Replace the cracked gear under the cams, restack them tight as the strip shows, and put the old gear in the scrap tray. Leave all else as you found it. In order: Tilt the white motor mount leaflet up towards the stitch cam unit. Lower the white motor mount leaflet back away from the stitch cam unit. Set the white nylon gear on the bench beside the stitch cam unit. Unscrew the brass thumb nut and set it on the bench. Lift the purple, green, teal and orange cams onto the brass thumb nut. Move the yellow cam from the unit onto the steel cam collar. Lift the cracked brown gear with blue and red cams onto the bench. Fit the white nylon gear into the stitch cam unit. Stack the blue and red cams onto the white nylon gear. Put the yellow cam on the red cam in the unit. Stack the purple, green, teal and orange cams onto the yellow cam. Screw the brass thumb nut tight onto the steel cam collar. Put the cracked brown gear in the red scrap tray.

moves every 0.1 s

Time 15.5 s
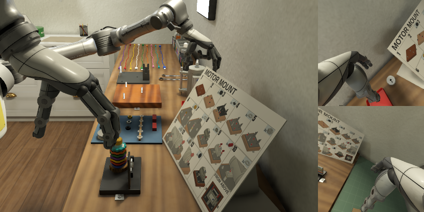C524 R468557356500600500599500487104t509490633i525612635m507613635r489613631e389556314 L543578512502600500402502522086t510501634i525397636m506398635r489456572e447563560

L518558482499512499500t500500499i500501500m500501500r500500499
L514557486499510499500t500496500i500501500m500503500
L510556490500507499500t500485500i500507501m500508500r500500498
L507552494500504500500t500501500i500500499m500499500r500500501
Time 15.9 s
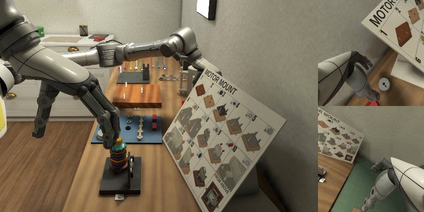C524 R468556356500600500599500487104t509490633i525612635m507613635r489613631e389555314 L550603506502600499407502536077t511495634i525401636m506402635r489456570e449575557

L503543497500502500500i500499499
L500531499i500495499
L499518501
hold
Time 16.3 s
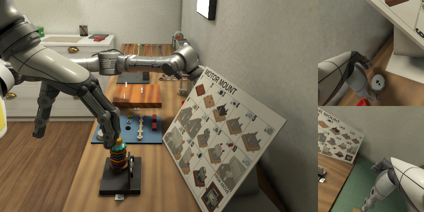C524 R468556356500600500599500487104t509490633i525612635m507613635r489613631e389555314 L551618505502600499407502538082t511498634i525399635m506400635r489456571e449583556

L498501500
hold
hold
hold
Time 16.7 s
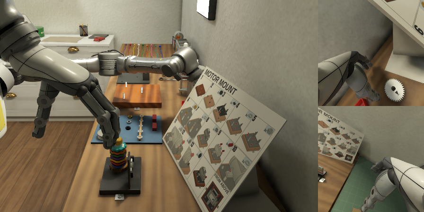C524 R468556356500600500599500487104t509490633i525612635m507613635r489613631e389555314 L551618505502600499407502538083t511499634i525399635m506400635r489456571e449584557

hold
L492498501499495499500
L484498502499488499500e494499513
L474498503500480500500e490501517
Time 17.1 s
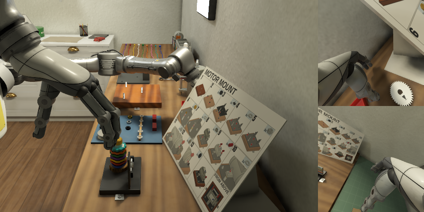C524 R468557356500600500599500487104t509490633i525612635m507613635r489613631e389555314 L548618505503600499405503530083t511499634i525399635m506400635r489456571e447584560

L468498500500474501500
L469500493500473501500
L475501485500475500500
L483502482500480500500
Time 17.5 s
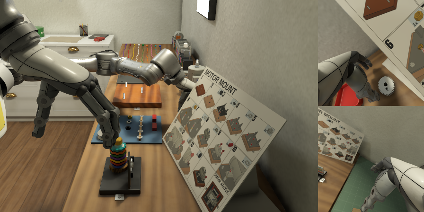C524 R468556356500600500599500487104t509490633i525612635m507613635r489613631e389555314 L536618502504600500400503493083t511499634i525399635m506400635r489456571e446586563

L489502485500487501500
L494501491500494501500
L498499497501498501500
L499499500
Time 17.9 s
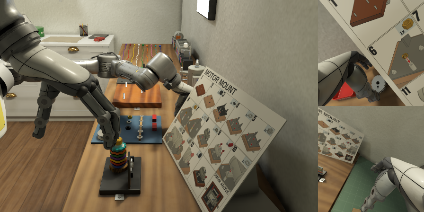C524 R468557356500600500599500487104t509490633i525612635m507613635r489613631e389555314 L533619498503600500402503480083t511499634i525399635m506400635r489456571e448586559

L499499501500500500500
hold
L499499500t500499500i500503500m500502500
L497502499500499500500t501496500i500506500m500505500
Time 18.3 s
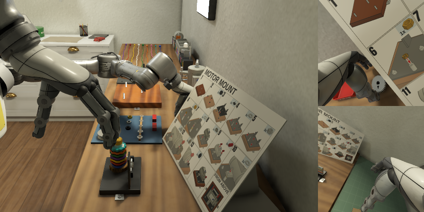C524 R468556356500600500599500487104t509490633i525612635m507613635r489613631e389555314 L533619498503600500402503480082t511499634i525400635m506400635r489456571e448587559

L494505498500498500500t501492500i500509500m500509500
L494509498500498500500t502490500i500506500m500505500
L495512498500498500500t501496500i500506500m500505500
L497514499t501496500m500504500
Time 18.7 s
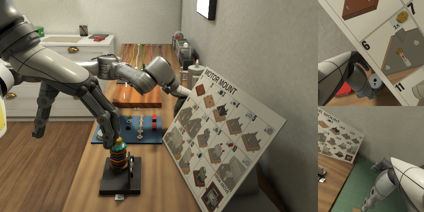C524 R468556356500600500599500487104t509490633i525612635m507613635r489613631e389555314 L531622497503600501403503477065t512490634i525408635m506407635r489456571e448589559

L499513500i500502500m500502500
L499509501t500493500i500504500m500504500r500500498e500504499
L499506501t500499500i500501500m500501500r500501500e501499499
Le501501498
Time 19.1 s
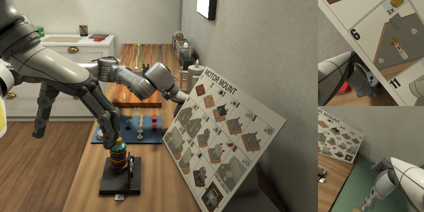C524 R468557356500600500599500487104t509490633i525612635m507613635r489613631e389555314 L531627497503600501403503477057t513485634i525412635m506412635r489456570e447590559

Lr500500501
Li500499500
hold
Lt500498500i500502500m501502500
L499500501t501495500i500505500m501505500
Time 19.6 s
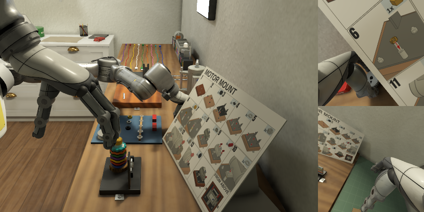C524 R468557356500600500599500487104t509490633i525612635m507613635r489613631e389555314 L531627497503600501403503477058t512487634i525412635m507412635r489457571e447591559

Lm500505500
L499500501t501495500i500505500m500505500
Lt500501500i500501500m500501500
Lt500496500i500501500m500502500r500500499
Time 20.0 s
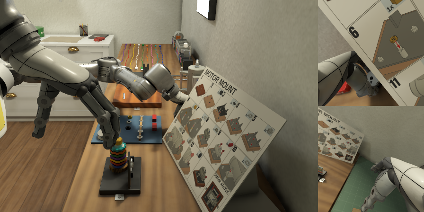C524 R468556356500600500599500487104t509490633i525612635m507613635r489613631e389555314 L531627497503600501403503477051t513484634i525417635m507415636r489457571e447591559

L499498501t500491499i500502500m500504499r500500497
L499491501t501488499i500504500m500505499
L497482502t500490499r500500497
L488472506t500489498i499506499m500508498r500500497
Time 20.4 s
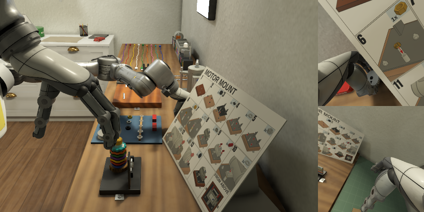C524 R468557356500600500599500487104t509490633i525612635m507613635r489613631e389555314 L530623498503600501403503477049t513482634i526417635m507415636r489456568e447589560

L478467509t500489498r500500497
L467469508t500488498r500500497e491484518
L457476504500500501500t500488499r500499497e490487518
L448482497t500488499r500499497e490492516
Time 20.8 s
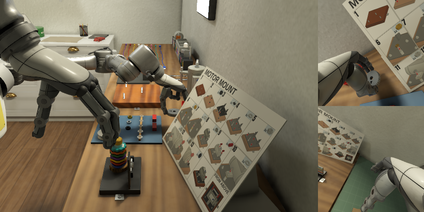C524 R468556356500600500599500487104t509490633i525612635m507613635r489613631e389555314 L515611500503600501403503477048t513482634i525418635m507416635r489456564e443583567

L444488491t500488499r500499497e492495512
L447492481500501501500t500488499e499496502
L457495472t500487498r500499498e506491492
L472499459t500487498e516480477
